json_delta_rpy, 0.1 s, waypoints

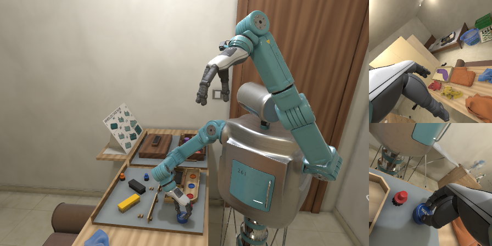R 344 -213 56, 1 0 -100, -11 99 0, 22, tips 16 28 124, 24 65 125, 6 66 125. L 446 8 676, 20 0 -98, -98 0 -20, 96, tips 15 12 123, 21 -106 124, 4 -106 125. Base. Camera 919 335 847, -68 -62 -39, -67 74 -1

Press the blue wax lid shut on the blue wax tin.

{"right": {"position": {"x": -0.6, "y": -0.9, "z": -11.8}, "rotation": {"roll": -0.2, "pitch": 0.1, "yaw": -0.6}, "grip": 0.24, "thumb": {"thumb_x": -0.1, "thumb_y": 0.2, "thumb_z": 0.3}, "index": {"index_x": 0.0, "index_y": 0.3, "index_z": 0.7}, "middle": {"middle_x": 0.5, "middle_y": -0.3, "middle_z": 0.1}}, "left": {"position": {"x": 2.5, "y": -0.9, "z": -0.7}, "rotation": {"roll": 0.0, "pitch": 0.1, "yaw": 0.0}}}
